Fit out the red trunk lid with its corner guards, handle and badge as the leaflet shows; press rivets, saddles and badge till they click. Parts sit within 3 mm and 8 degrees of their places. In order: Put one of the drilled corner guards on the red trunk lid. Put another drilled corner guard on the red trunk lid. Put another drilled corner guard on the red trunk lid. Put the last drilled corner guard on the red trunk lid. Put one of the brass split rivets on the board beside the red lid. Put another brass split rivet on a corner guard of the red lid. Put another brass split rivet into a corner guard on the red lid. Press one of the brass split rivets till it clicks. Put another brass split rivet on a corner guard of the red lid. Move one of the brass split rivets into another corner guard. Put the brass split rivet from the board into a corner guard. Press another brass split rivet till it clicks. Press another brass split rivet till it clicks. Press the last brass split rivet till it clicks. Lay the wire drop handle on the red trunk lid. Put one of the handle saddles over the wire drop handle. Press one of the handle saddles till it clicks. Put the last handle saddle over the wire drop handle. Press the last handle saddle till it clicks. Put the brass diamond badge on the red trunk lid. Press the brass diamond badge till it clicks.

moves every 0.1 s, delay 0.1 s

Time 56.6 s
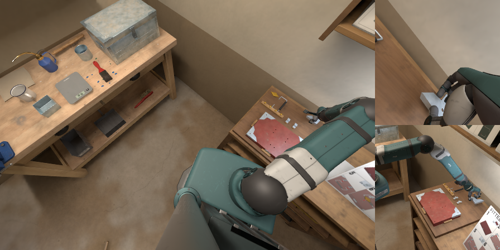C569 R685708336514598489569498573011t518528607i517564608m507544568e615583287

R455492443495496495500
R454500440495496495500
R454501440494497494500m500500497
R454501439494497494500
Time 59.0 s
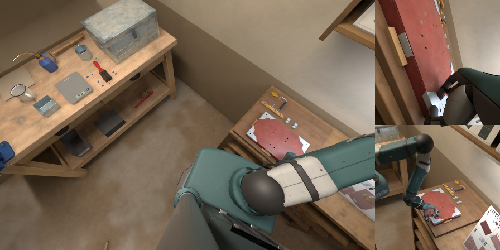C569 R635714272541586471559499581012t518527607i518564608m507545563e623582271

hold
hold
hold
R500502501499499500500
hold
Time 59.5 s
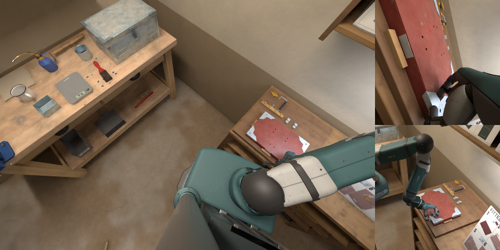C569 R635714273541587472559499581012t518527607i518564608m507545563e623582272

R500502501t499506497
R499502501t499504498i501495499
Rt500502499i501498499
R500502501t500499500i500501500
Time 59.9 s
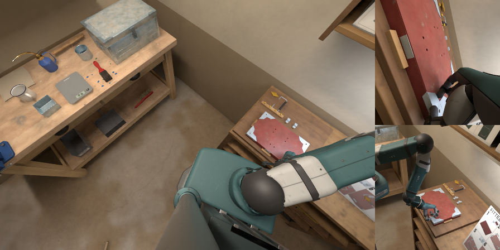C569 R635714273542586472558499582011t518528607i518563608m507545563e623582272

Rt500496500i500503500
Rt500494499i499506500
Rt499496499i498509501m500499505
Rt499499499i498509501m500498507
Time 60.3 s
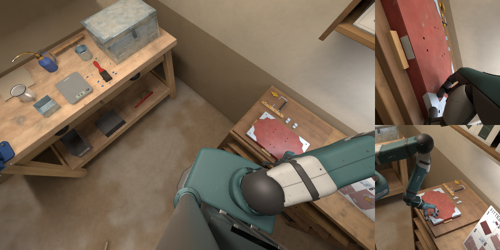C569 R635714273542586472558499582017t518523607i518566606m507545563e623582272

Ri499507502m500499509
R501499500500501501500i499505502
R501492500502503503500m499501504
R502484501505507505500
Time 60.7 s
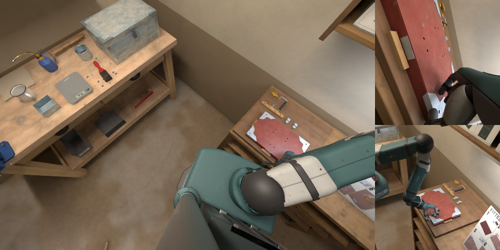C569 R635714273541587472558499581020t517523606i517572607m507543572e623582272

R503481502510514509500i500498499m500500502
R504483502514520514500i501497499m500500501
R504485502515524516500i501497499
R504486502513523515500i500498500
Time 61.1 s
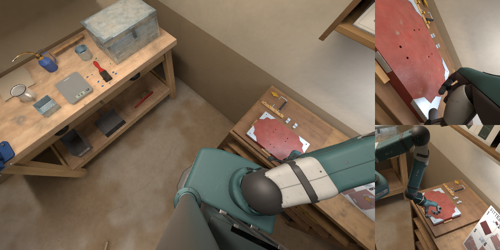C569 R635707274524594477573498569020t517523606i517573608m506544574e618570269

R503491502508514509500
R501496501503505503500
hold
hold
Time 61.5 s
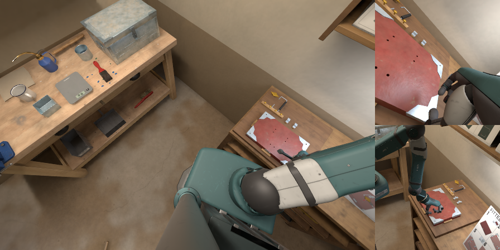C569 R635704275506599487586501551019t517523606i517571608m506544574e614563266

hold
R500500500500500500500t501498504i500503506m500500504
Rt501489514i501514515m499505523
Rt501477517i504527516m499528544
Rt500469512i504526510m500552544
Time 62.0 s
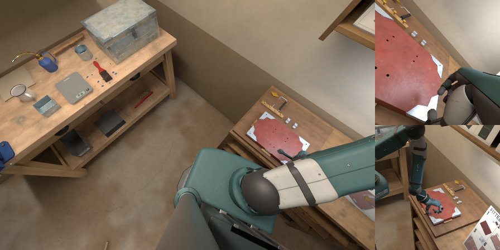C569 R635704275506599487586501551030t518517615i517580619m505544588e614563266

Rt499475504i506519502m501552527
Rt498486500m501538508
Rt498495499i503504499m501519501
hold
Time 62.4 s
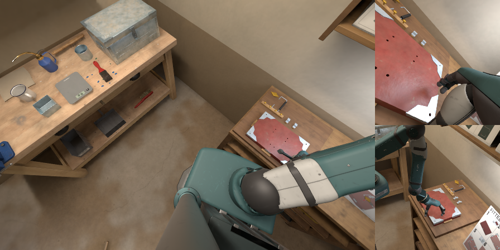C569 R635704275506599487586501551096t516488623i523605624m506601626e614563266

R501500505500499500500t499506501i501493501m500493500
R504499529500492500500t499516501i500484501m500489499
R507498556500485500500i500485501m500489500
R507499571500483500500t500512500i500488500m500488500
